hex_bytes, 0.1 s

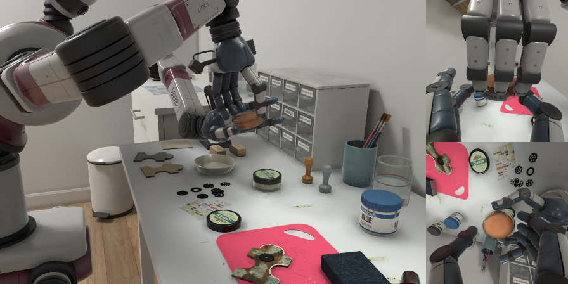R 68 181 807, 27 96 -1, -55 16 82, 72, tips 0 -45 145, 23 44 147, 0 44 147, -23 44 147. L 74 213 815, 51 -25 -82, -79 23 -57, 58, tips 0 40 145, 23 -79 145, 0 -36 146, -23 -79 145. Camera 1128, 0 30 95, 100 0 0

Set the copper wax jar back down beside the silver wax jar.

7FC8028108008008007D18007AD80080082C80080081F80080081F800800800800800800800A73800800800800800800800800800800800800
